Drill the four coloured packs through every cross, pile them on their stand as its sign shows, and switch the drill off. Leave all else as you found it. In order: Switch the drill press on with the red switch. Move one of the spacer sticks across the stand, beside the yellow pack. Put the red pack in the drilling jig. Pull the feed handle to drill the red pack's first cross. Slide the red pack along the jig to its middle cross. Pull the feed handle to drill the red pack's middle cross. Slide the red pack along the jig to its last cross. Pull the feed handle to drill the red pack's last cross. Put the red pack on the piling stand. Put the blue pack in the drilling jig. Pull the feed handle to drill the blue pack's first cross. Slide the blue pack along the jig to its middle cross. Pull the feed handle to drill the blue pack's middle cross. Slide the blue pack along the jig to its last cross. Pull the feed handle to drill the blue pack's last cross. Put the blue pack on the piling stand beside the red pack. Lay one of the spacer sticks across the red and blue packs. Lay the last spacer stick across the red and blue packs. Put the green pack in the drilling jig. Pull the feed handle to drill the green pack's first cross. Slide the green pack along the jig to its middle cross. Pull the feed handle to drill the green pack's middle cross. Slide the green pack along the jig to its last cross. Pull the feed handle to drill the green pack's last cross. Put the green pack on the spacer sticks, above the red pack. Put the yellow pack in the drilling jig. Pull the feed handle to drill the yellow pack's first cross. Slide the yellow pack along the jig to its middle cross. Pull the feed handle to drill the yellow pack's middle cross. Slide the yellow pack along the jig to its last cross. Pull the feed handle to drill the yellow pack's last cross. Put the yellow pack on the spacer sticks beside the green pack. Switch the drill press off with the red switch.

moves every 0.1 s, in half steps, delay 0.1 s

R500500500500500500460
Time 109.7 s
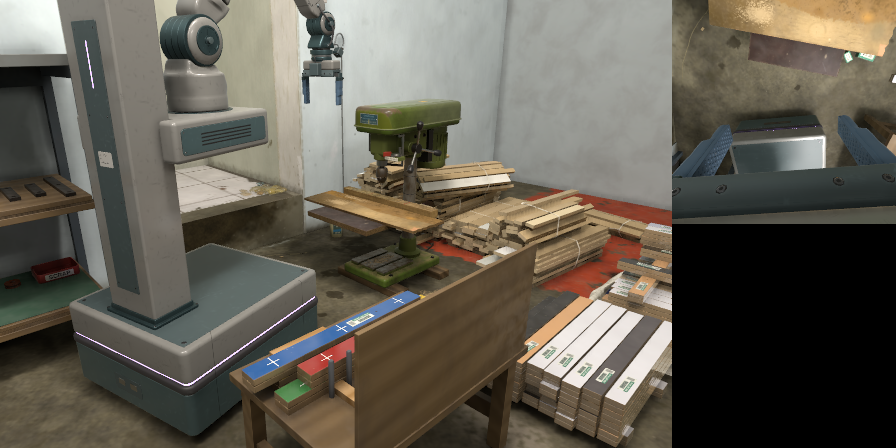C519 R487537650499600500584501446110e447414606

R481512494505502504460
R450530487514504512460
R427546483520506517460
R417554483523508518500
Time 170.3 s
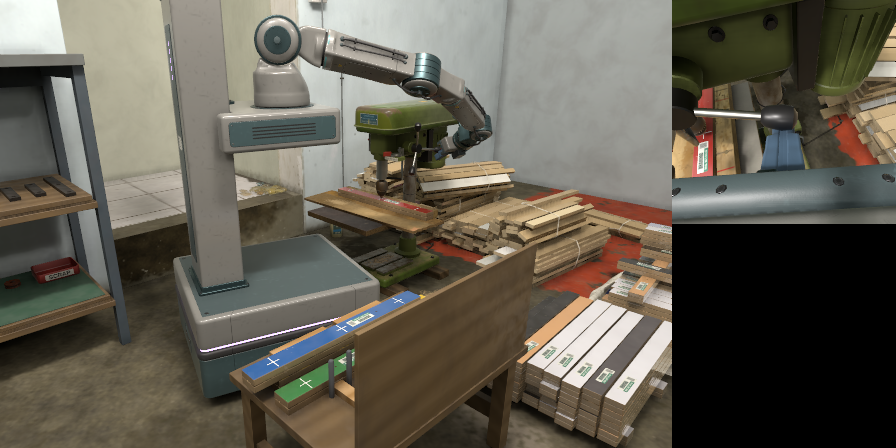C519 R588587685459555573587501549000e555513590

hold
R488522494
R471556482
R446576465
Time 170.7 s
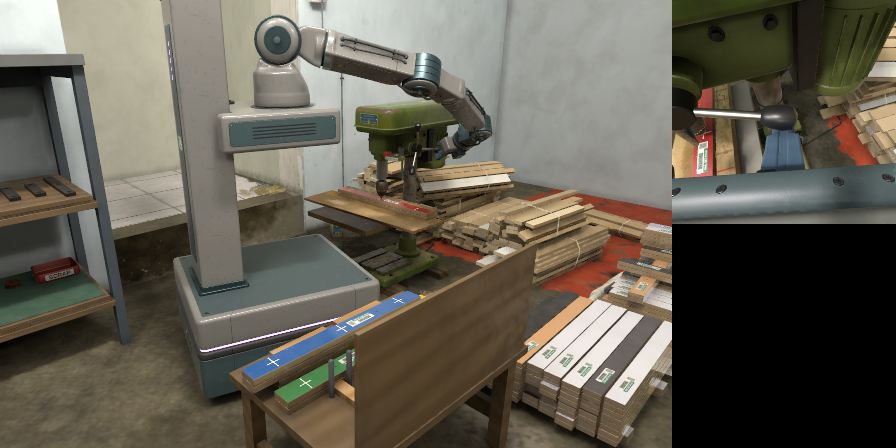C519 R587591684459555573587500548000e554516589

R427562457
R407536450
R402510446
R403480445
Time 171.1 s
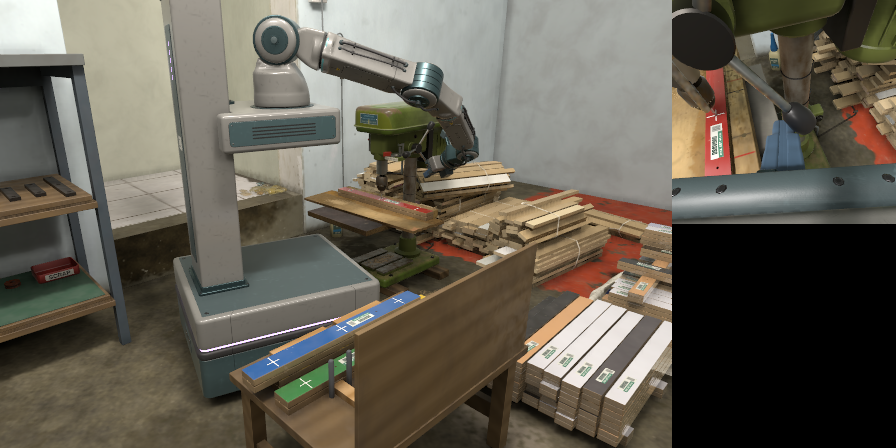C519 R575602676460555573588500548000e554519577

R412460443
R434448452
R457444460
R483444460
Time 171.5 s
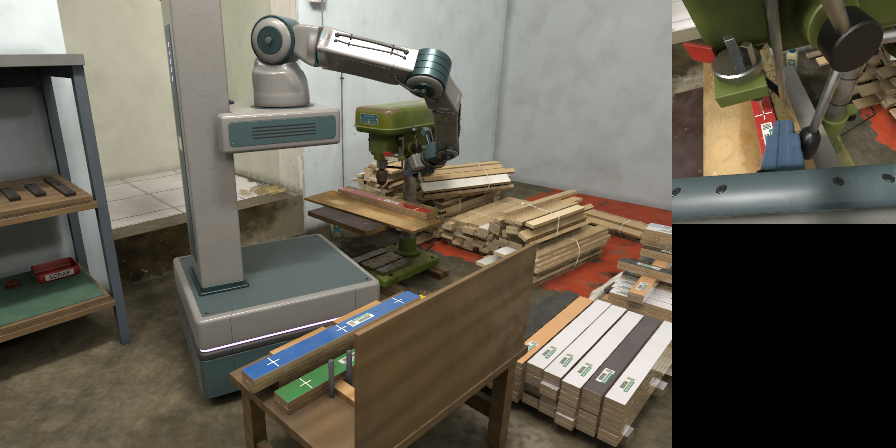C519 R556595664459555573588500548000e554507557

R502448453500502500500
R529472446496510498500
R533502445492516499500
R540534450486524498500
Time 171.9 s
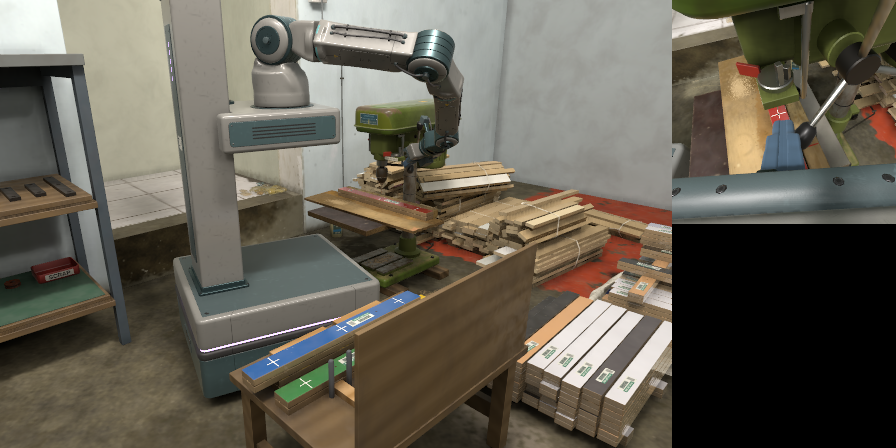C519 R557588656461556574589500546000e553501549

R542554456482530496500
R540564460479534496500
R540566460479534496500
R539566458479534496500
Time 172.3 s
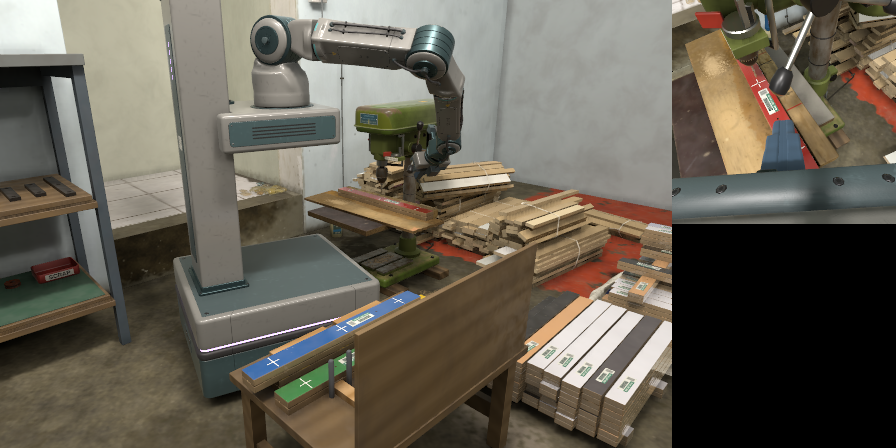C519 R565597647477565573596503527000e551499546

R539566458479534496500
R540564457479536496500
R540566457482534496500
R530574467485528496500
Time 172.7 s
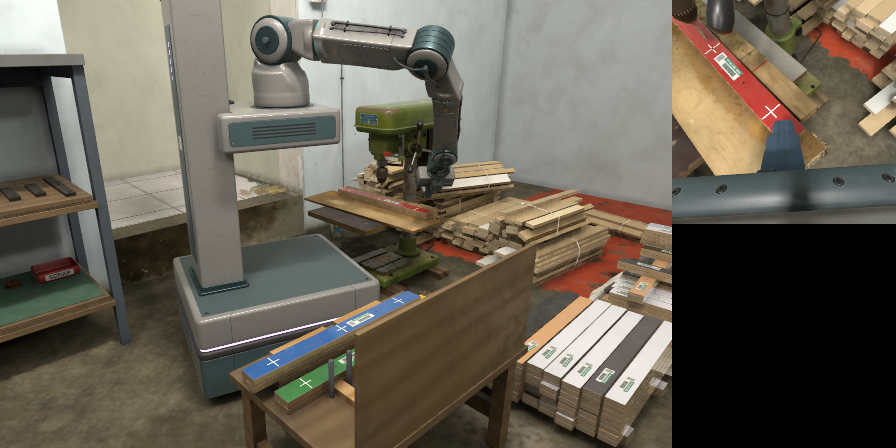C519 R573611638496575566600503503000e552500548

R517580482488522497500
R495566506492512499500
R474542529
R451518555
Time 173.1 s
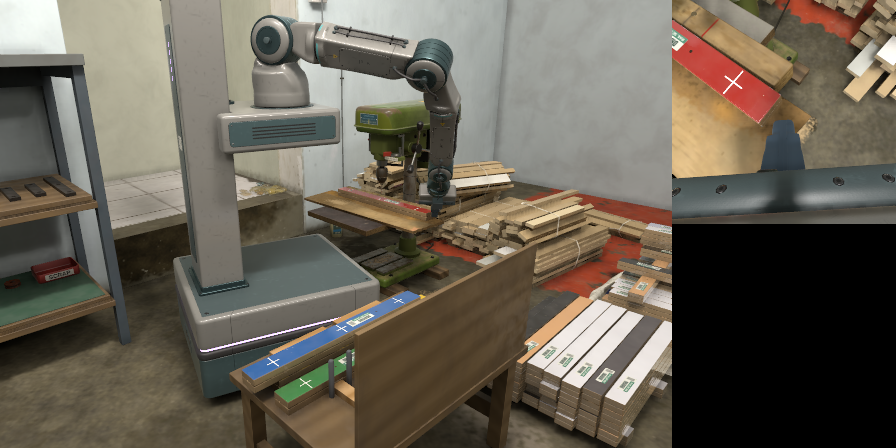C519 R577626634508581559599500487000e553507552

R436506571
R426502581500500500500
R427500580
R427498580
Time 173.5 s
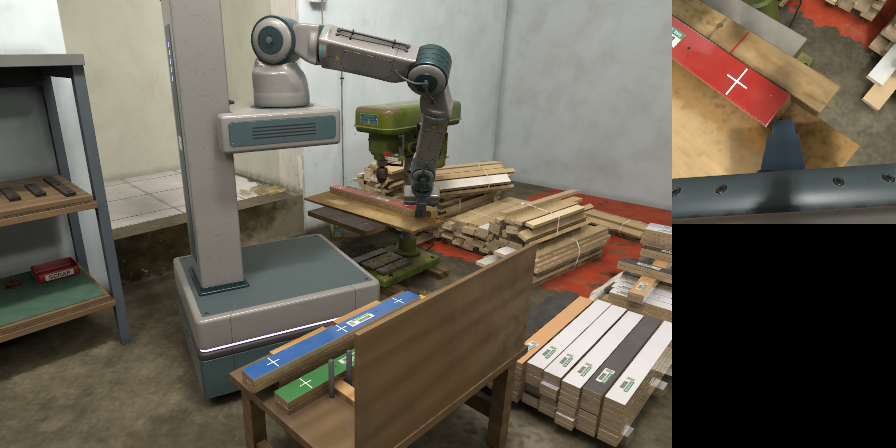C519 R566628647508581558599500486000e555510562

R432498579e505510566
R437498573e501512562
R446500561e499512556
R466498535e499506536
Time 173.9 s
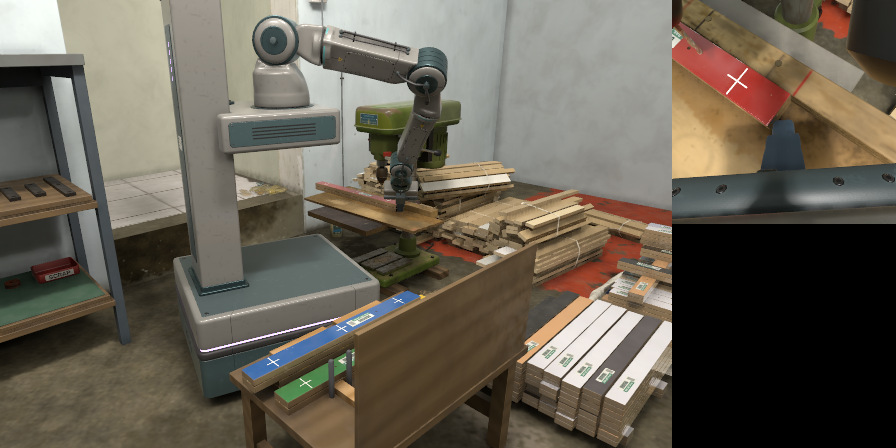C519 R550628664508581558599500486000e556512579

R486496511e500500510
R502474489500498500500e505478486
R508454474502496499500
R523452450503490500500
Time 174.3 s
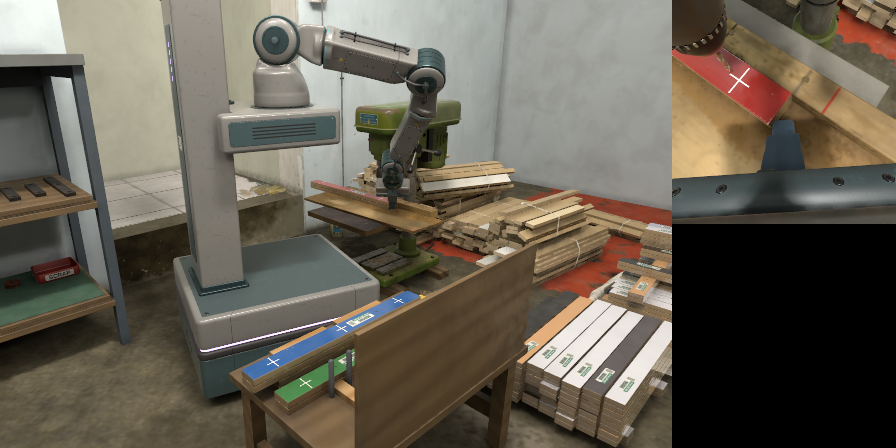C519 R547627667508581558599500487000e556510580

R535462431503484500500
R547460422504478499500
R547448429506478501500
R547430447506480501500
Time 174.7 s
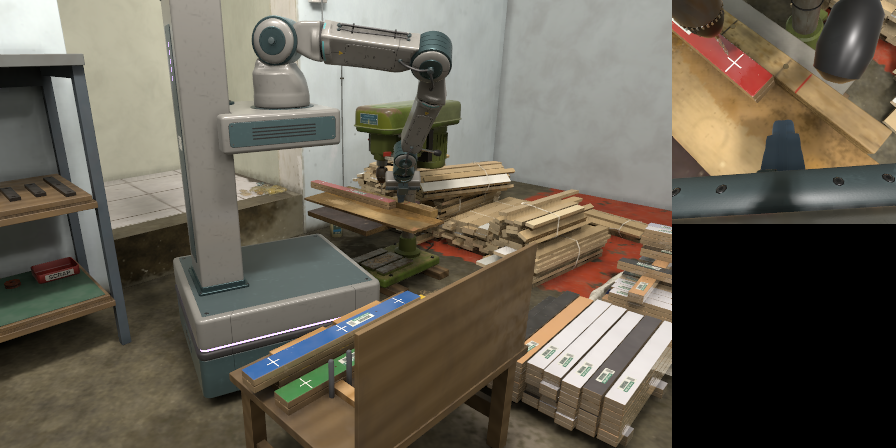C519 R554617654502580560600500497000e557501566

R545416466503482500500
R542408479503484500500
R540408483503486500500
R535416486503488500500
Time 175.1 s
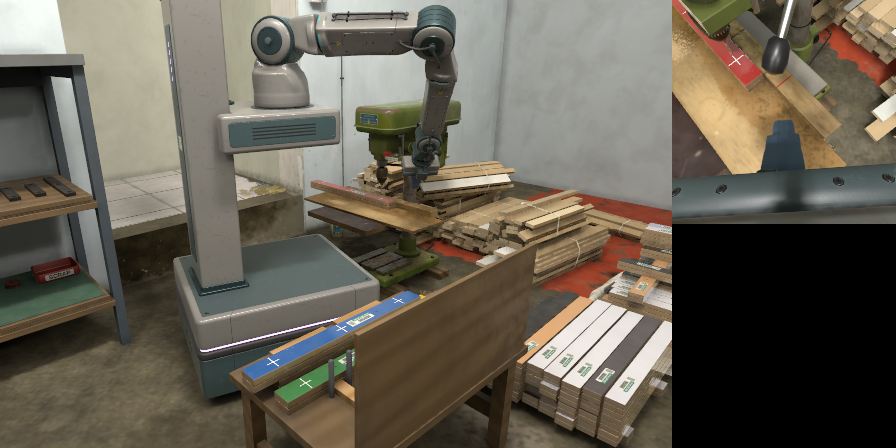C519 R563601646494578562600500510000e555487555

R528430491503490500500
R518458497503494500500
hold
R500500500
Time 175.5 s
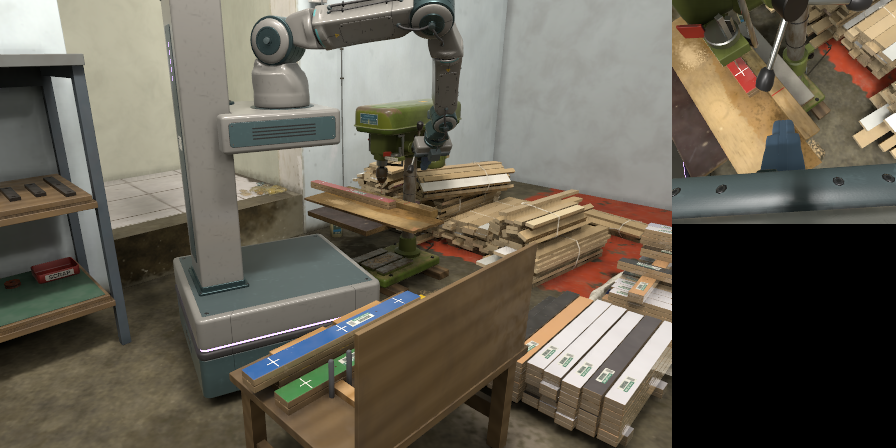C519 R569587643490577563599500517000e553476552

hold
R500500500
hold
hold
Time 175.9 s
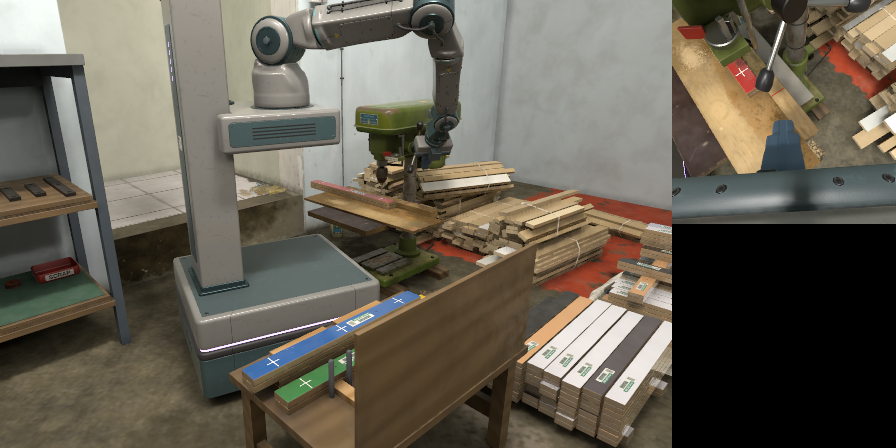C519 R569587643489577563599500517000e553477552

hold
hold
hold
hold
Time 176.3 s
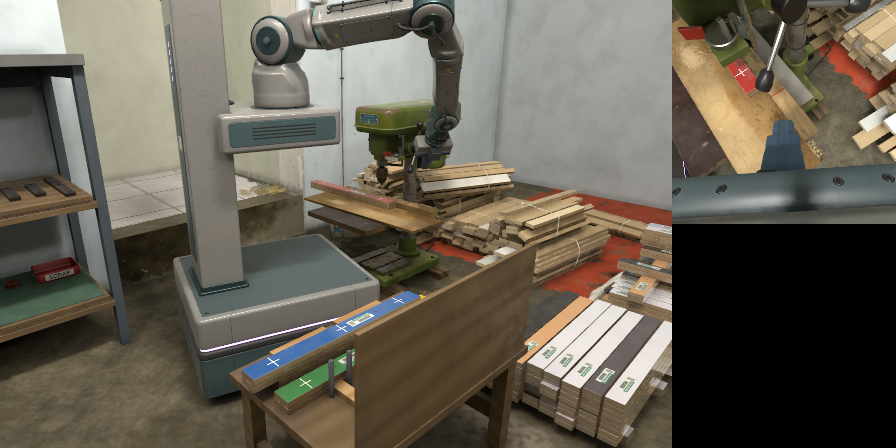C519 R569587643489577563599500517000e553477552

hold
hold
hold
R485498516511488504500
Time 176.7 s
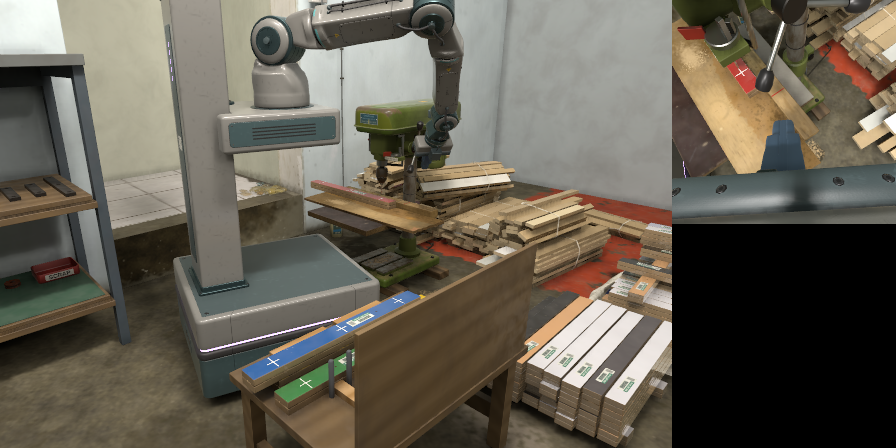C519 R569587643489577563599500517000e553477552

R468498531520476507500e501556482
R462498539524470509500e501568484
R460496540524470509500
R459500541524470509500
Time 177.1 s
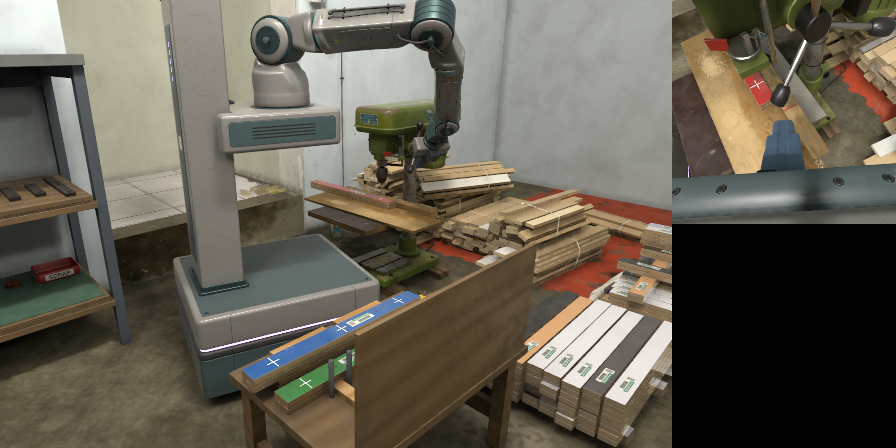C519 R563586650475567570594501533000e553489549

R459504546524472509500
R466522551518482507500
R478540554508492504500
R503554550503496500500
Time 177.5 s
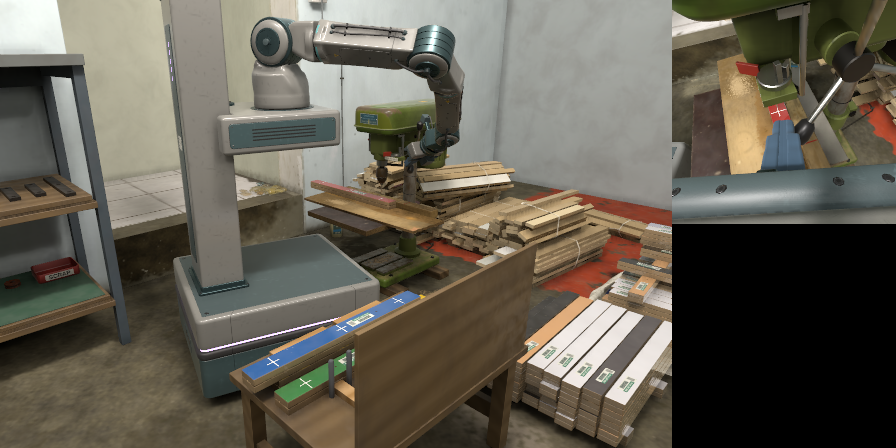C519 R556588658460555573588500547000e553501551

R530560543
R553556543
R562548546
R560532540
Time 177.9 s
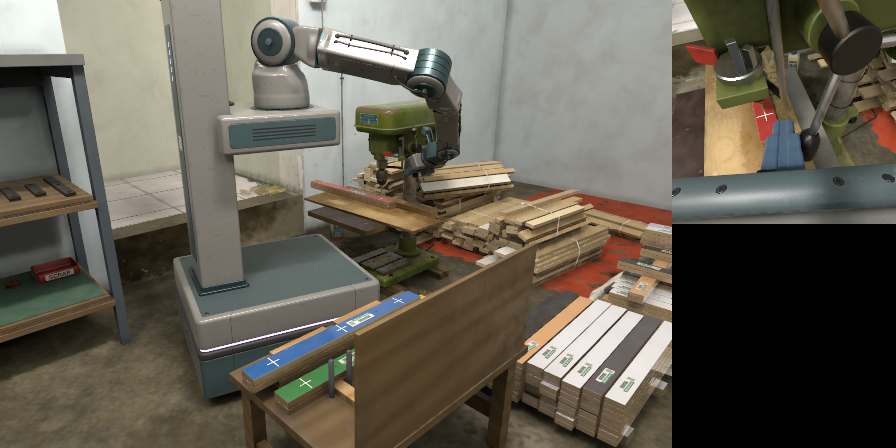C519 R560598668458554573587500549000e554513563

R550516533
R545506526
R548502524
R549496525
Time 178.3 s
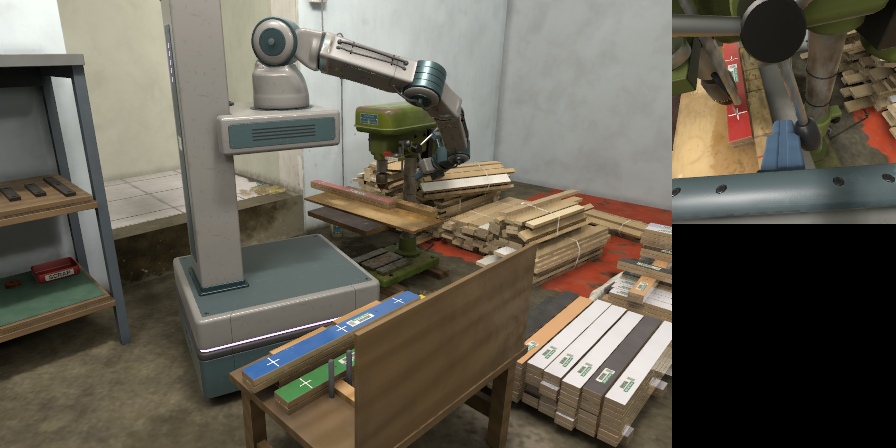C519 R569602674458554573587500550000e554518573

R546490531
R544484529497504500500
R546482528
R546476528
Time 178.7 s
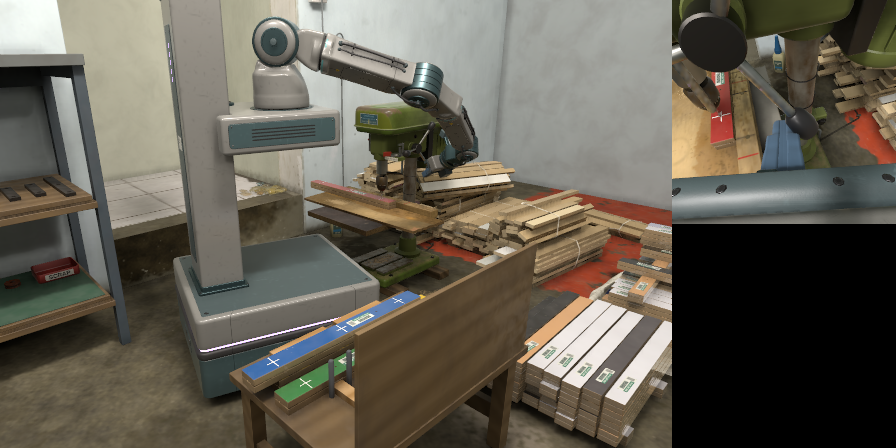C519 R576601678458554573587500550000e554519580

R545472526
R542468526
R534464525
R528462521
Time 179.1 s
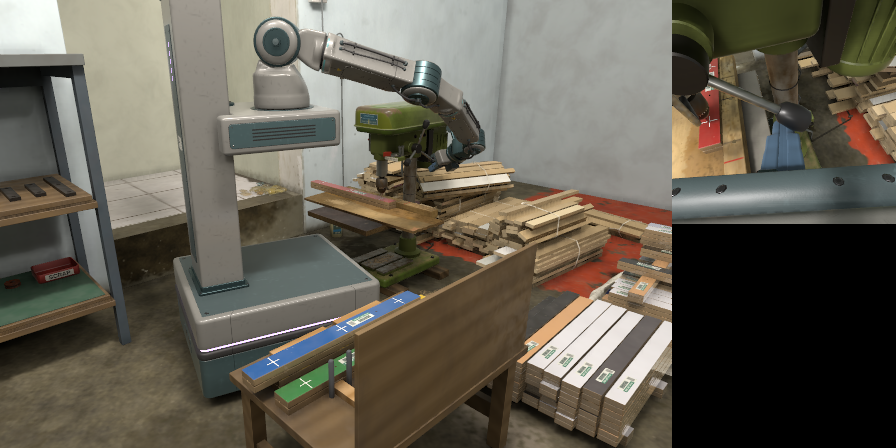C519 R583597682458555573587500550000e554518587

R525464516
R521464514
R518464514
R517464512
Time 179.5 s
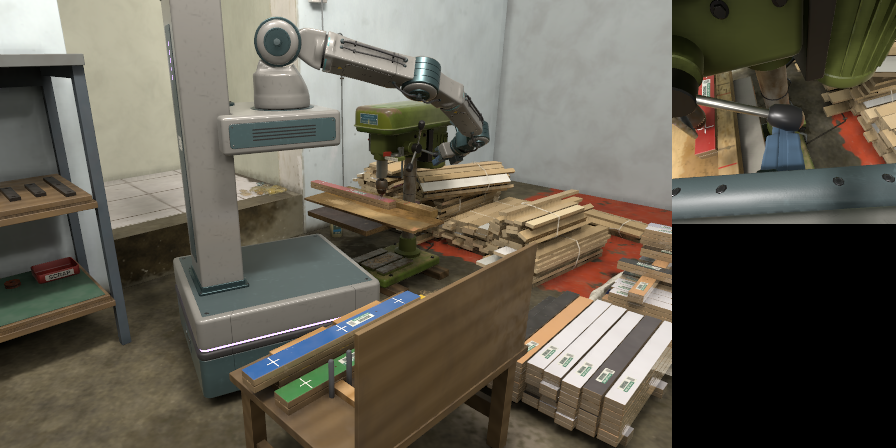C519 R586591684458555572587501549000e555515589

R513464510
R509472508
hold
hold
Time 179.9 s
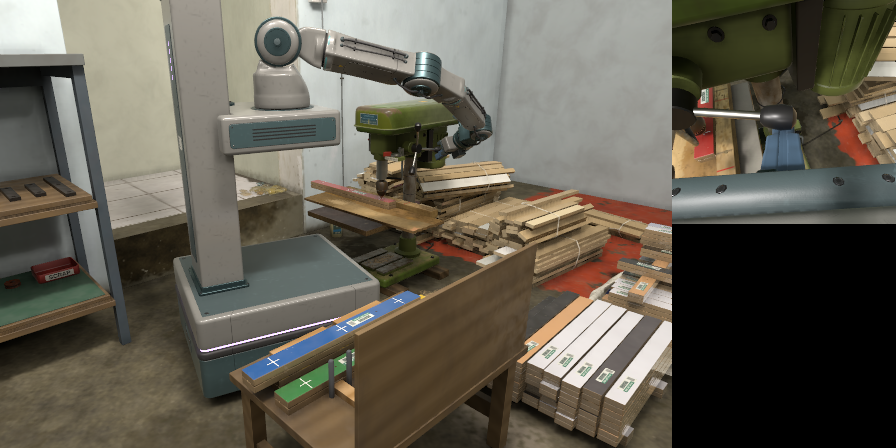C519 R588587685459555573587501549000e555513590

hold
hold
R485524494
R468558481
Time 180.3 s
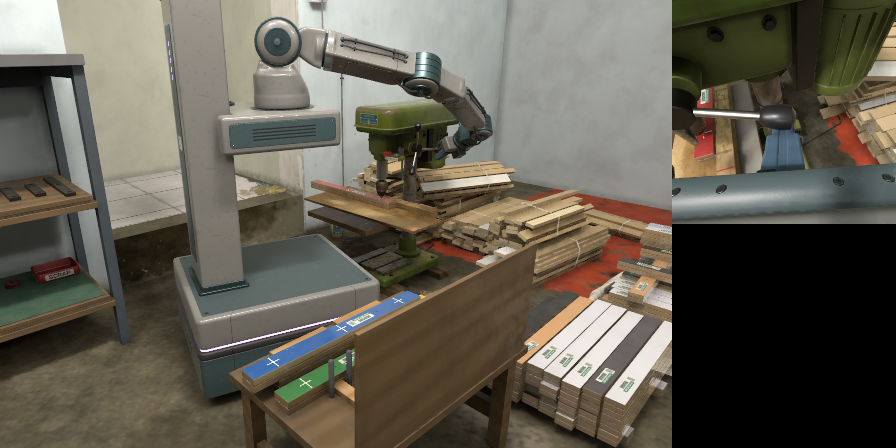C519 R588587685459555573587501549000e555513590

R442578463
R426562455
R406534448
R399506446
